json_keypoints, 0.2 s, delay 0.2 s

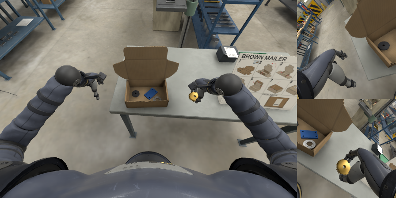R 442 -240 944, -7 0 -100, 100 0 -7, 49, tips 16 13 124, 24 78 125, 6 76 125, -10 43 56, -22 42 51. L 480 263 943, -7 -1 -100, -99 -9 7, 88, tips 15 5 124, 23 -98 126, 7 -98 125, -10 -40 66, -21 -39 60. Base. Head 0 59. Camera 119 0 1440, 52 0 -85, 0 -100 0
{"right": {"points": [450.7, -240.1, 1063.4, 408.0, -240.1, 946.1, 476.6, -240.2, 941.3], "thumb": [15.6, 13.0, 124.4], "index": [23.8, 77.5, 125.2], "middle": [6.3, 76.1, 125.0], "ring": [-10.0, 43.0, 56.1], "little": [-22.0, 42.2, 50.9]}, "left": {"points": [488.3, 264.2, 1062.4, 426.0, 258.3, 946.6, 533.5, 267.6, 938.9], "thumb": [15.2, 5.0, 124.0], "index": [23.5, -98.3, 125.8], "middle": [6.6, -98.0, 125.1], "ring": [-9.7, -40.0, 66.1], "little": [-21.2, -38.8, 59.9]}, "base": [0.0, 0.0, 0.000], "head": [0.001, 1.023]}

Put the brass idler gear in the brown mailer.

{"right": {"points": [459.5, -175.5, 1056.1, 427.6, -185.9, 937.8, 478.2, -167.2, 934.9], "thumb": [16.3, 32.0, 121.4], "index": [22.8, 68.4, 124.3], "middle": [6.2, 67.1, 123.0], "ring": [-10.1, 42.8, 56.0], "little": [-21.5, 41.8, 51.2]}, "left": {"points": [488.3, 264.2, 1062.4, 426.0, 258.3, 946.6, 533.5, 267.5, 938.8], "thumb": [15.4, 5.1, 124.0], "index": [23.4, -97.8, 125.8], "middle": [6.7, -97.8, 125.1], "ring": [-9.8, -40.0, 65.8], "little": [-20.9, -38.8, 59.9]}, "base": [0.1, 0.0, 0.000], "head": [0.000, 1.023]}
